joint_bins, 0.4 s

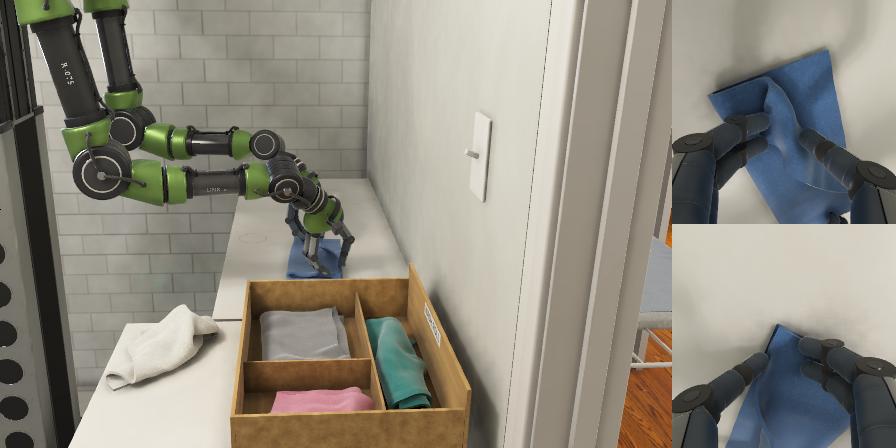R joints -11 5 85 18 -39 158, 588 -89 33, 19 9 -98, -88 -42 -21, 26, tips 0 -22 146, 12 21 146, -12 21 146. L joints -12 -1 93 18 -41 157, 550 92 39, 19 -9 -98, 87 -45 21, 26, tips 0 22 145, 12 -21 147, -12 -21 147. Torso joints 727. Base. Camera 494 -1484 602, 7 94 -32, 100 -7 1

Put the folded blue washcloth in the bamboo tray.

134 135 117 152 145 105 53 128 128 128 128 128 128 128 128 128 136 138 116 155 141 102 53 128 128 128 128 128 128 128 128 128 128 128 128 128
